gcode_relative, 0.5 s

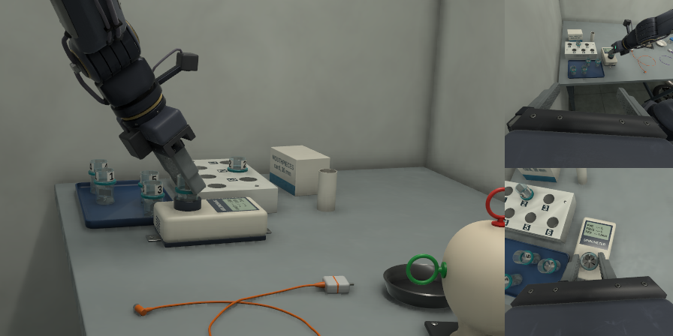R 456 -355 84, 46 -30 -84, -55 -84 0, 35. L 399 59 283, 39 -73 -57, -87 -48 3, 110. Camera -445 -788 343, 91 34 -23, 36 -93 3

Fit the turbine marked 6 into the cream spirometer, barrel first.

T1 G91 G1 X-0.2 Y-0.1 Z-10.3 A0.0 B0.0 C0.0 S24.6
T2 G91 G1 X0.0 Y-0.1 Z0.0
